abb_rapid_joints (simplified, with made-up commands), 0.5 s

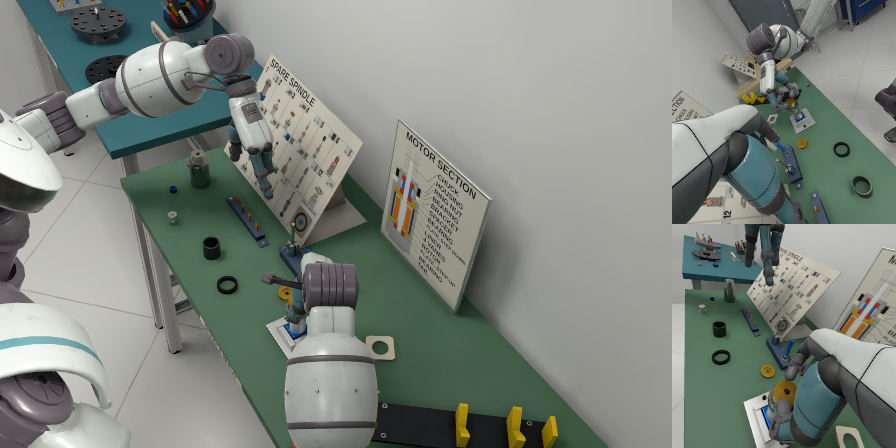R joints 68 39 -41 124 63 -76 21, 590 -19 119, -18 20 -96, 71 71 1, 19, tips 24 30 134, 25 84 136, 9 56 79. L joints 76 54 -29 108 100 -92 -43, 636 264 222, -1 0 -100, -5 100 0, 85, tips 21 14 152, 21 -129 153, 9 -54 93. Torso joints 393. Base. Camera 162 -707 1143, 42 57 -70, 84 -54 7
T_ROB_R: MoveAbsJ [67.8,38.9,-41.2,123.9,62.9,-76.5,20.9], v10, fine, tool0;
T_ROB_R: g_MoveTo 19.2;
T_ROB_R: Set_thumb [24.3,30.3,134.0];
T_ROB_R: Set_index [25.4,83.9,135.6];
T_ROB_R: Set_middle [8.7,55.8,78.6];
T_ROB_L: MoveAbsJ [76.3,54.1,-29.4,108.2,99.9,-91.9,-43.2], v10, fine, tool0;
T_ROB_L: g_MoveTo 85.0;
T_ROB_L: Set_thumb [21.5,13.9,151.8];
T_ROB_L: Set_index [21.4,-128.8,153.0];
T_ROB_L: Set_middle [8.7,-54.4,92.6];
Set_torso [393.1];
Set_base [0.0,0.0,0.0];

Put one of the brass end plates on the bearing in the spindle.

T_ROB_R: MoveAbsJ [67.9,38.9,-41.2,123.9,62.9,-76.5,21.0], v10, fine, tool0;
T_ROB_R: g_MoveTo 20.3;
T_ROB_R: Set_thumb [24.1,29.3,134.0];
T_ROB_R: Set_index [25.4,84.9,135.6];
T_ROB_R: Set_middle [8.7,55.9,78.5];
T_ROB_L: MoveAbsJ [72.6,53.9,-31.1,115.9,83.9,-80.3,-16.8], v150, fine, tool0;
T_ROB_L: g_MoveTo 62.3;
T_ROB_L: Set_thumb [21.7,-3.8,153.5];
T_ROB_L: Set_index [21.4,-114.7,154.8];
T_ROB_L: Set_middle [8.7,-54.2,92.7];
Set_base [0.0,0.2,0.0];
